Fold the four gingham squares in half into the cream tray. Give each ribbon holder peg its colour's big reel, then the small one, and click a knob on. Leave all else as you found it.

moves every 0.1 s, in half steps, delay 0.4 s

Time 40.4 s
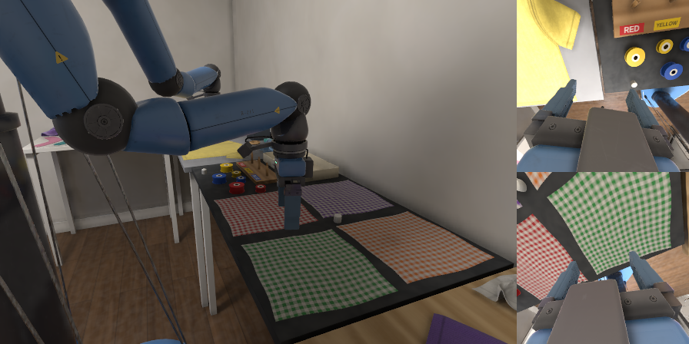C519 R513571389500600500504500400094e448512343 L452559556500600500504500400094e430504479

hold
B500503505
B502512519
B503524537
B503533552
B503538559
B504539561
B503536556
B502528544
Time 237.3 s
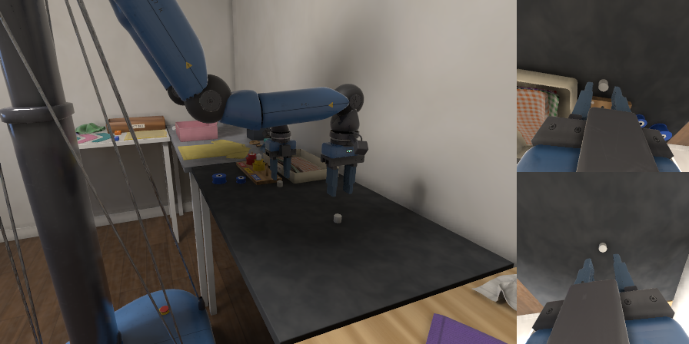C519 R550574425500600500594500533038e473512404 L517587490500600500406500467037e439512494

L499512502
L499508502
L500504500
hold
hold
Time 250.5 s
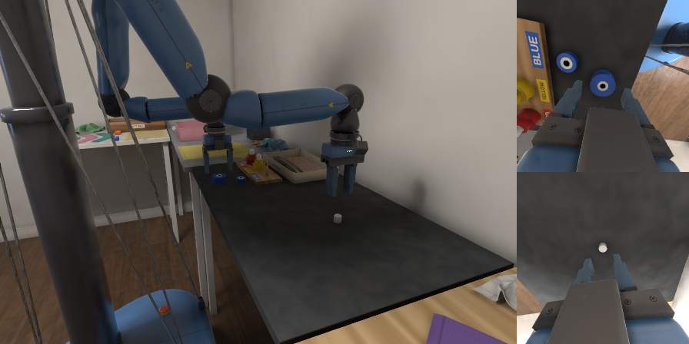C519 R550574425500600500594500533038e473512404 L462584503500600500406500467074e383520493

L499516502
L500516500
L500518500
L500518500
L499516502
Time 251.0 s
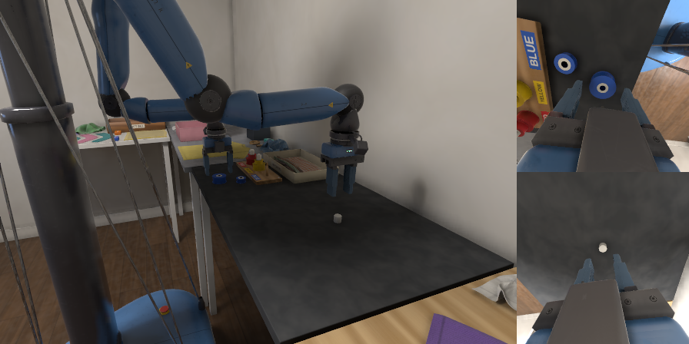C519 R550574425500600500594500533038e473512404 L462587503500600500406500467074e383520493

L500516503
L500512500
L500508500
L500504500
hold
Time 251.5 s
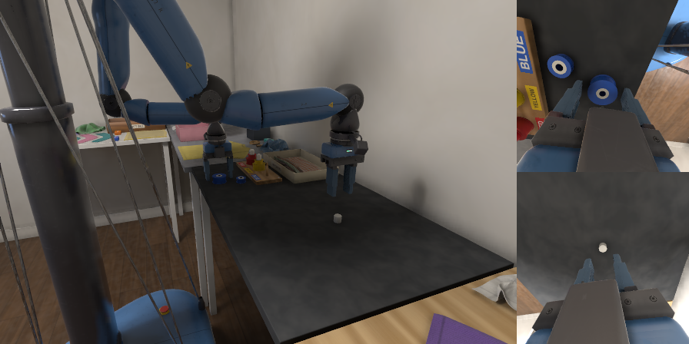C519 R550574425500600500594500533038e473512404 L462591503500600500406500467074e383520493

hold
L498500499500500500495
hold
L500500500500500500495
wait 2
L499498502500500500495
hold
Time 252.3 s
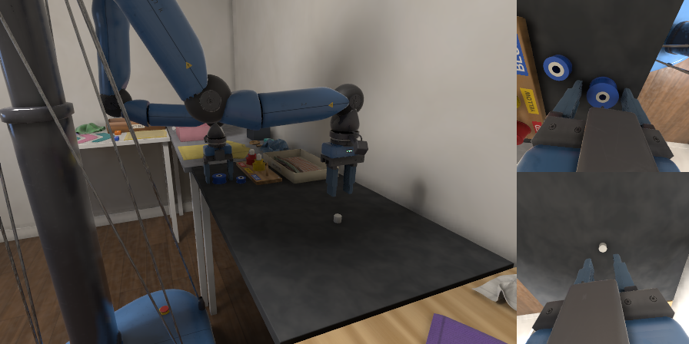C519 R550574425500600500594500533038e473512404 L462594503500600500406500467074e384520493

L500500500
hold
L500500500500500500495
hold
L500500500500500500495
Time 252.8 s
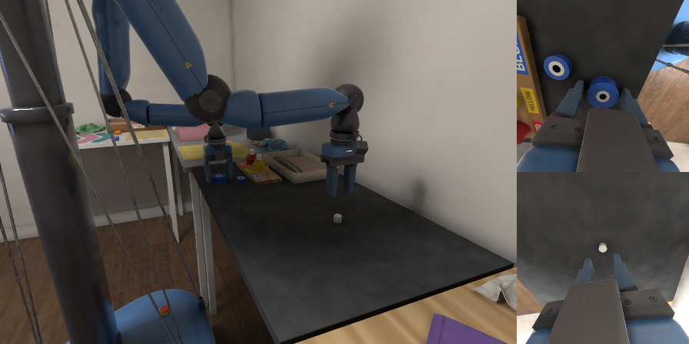C519 R550574425500600500594500533038e473512404 L462594504500600500406500467068e384520493

hold
L500498500500500500495
hold
L498500499500500500495
hold
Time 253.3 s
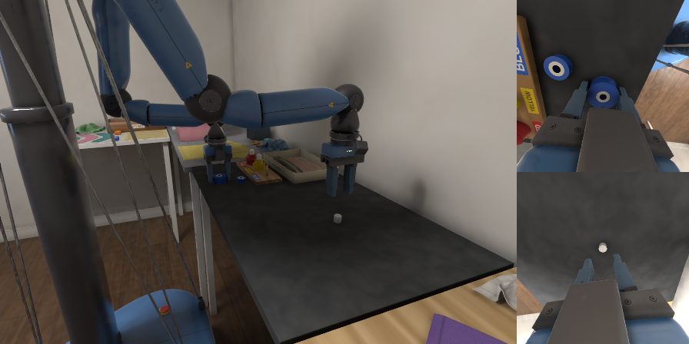C519 R550574425500600500594500533038e473512404 L462594504500600500406500467054e384520493

L500500500500500500495
hold
L500500500500500500504
hold
hold
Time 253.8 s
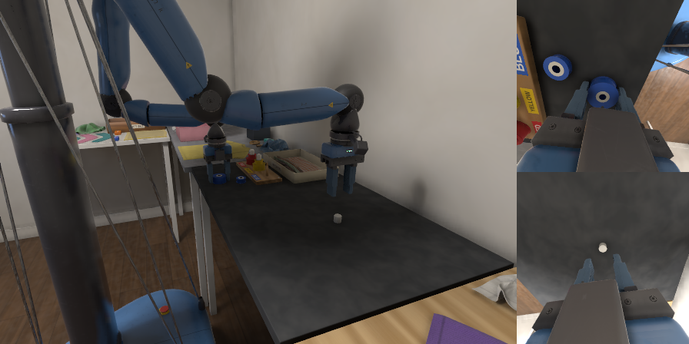C519 R550574425500600500594500533038e473512404 L462594503500600500406500467051e384520493

L500492500
L500484500
L500474500
L503468500
L507460501
L512454502
L522446502
L536444504
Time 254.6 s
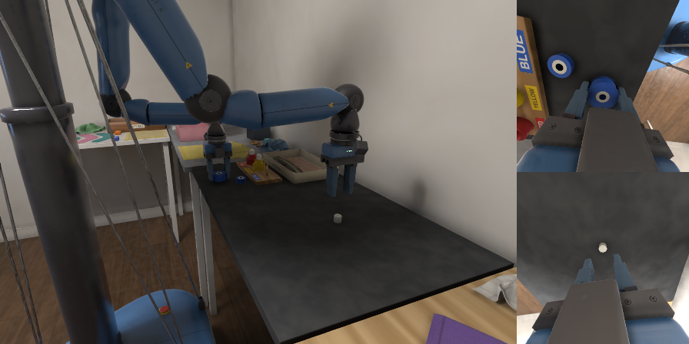C519 R550574425500600500594500533038e473512404 L462590503500600500406500467051e383520493

L546458504
L552476506
L562490507
L572498510
L579500511
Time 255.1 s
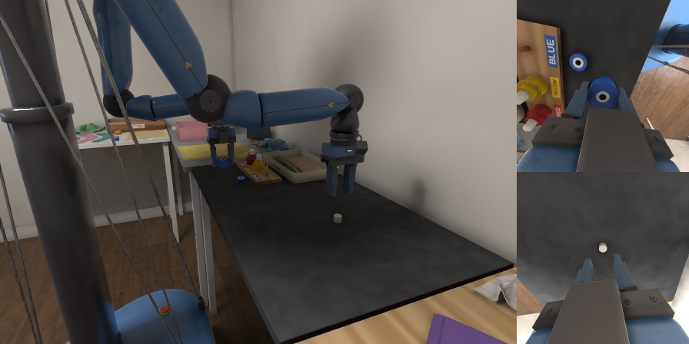C519 R550574425500600500594500533038e473512404 L467577504500600500406500467051e388521494

L583500509
L577498507
L569498507
L555502506
L542504506
